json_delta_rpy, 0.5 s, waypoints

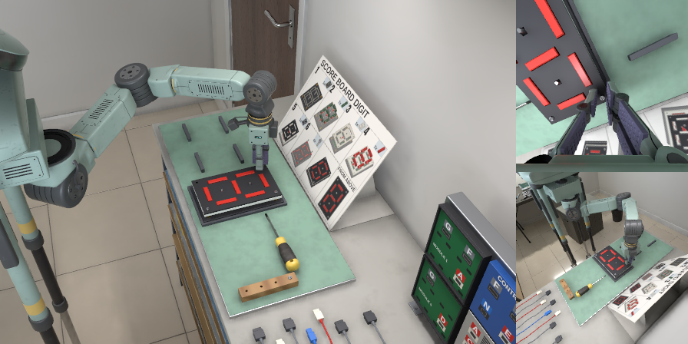R 753 38 69, 0 0 -100, 45 89 0, 15. Base. Camera 333 -1082 1115, 26 69 -67, 94 -34 0

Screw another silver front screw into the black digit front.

{"arm": {"position": {"x": 0.3, "y": -6.4, "z": 0.7}, "rotation": {"roll": 0.0, "pitch": 0.0, "yaw": 55.7}}, "base": {"forward": -0.3, "left": -0.4, "turn_left": 0.0}}
